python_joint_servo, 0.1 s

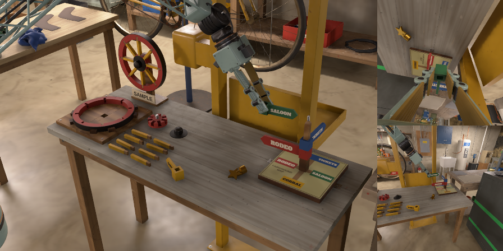R joints 28 53 76 -48 40 89, 882 -634 196, 6 -57 -82, 99 13 -2, 31. Torso joints 145. Base. Camera -330 -1364 970, 64 57 -52, 64 -76 -5
arm.servo_j([0.487, 0.922, 1.322, -0.831, 0.704, 1.547])
arm.gripper.move(0.031)
torso.move(0.145)
base.move(0.000, 0.000, 0.000)

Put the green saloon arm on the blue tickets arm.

arm.servo_j([0.520, 0.912, 1.255, -0.777, 0.758, 1.459])
arm.gripper.move(0.020)
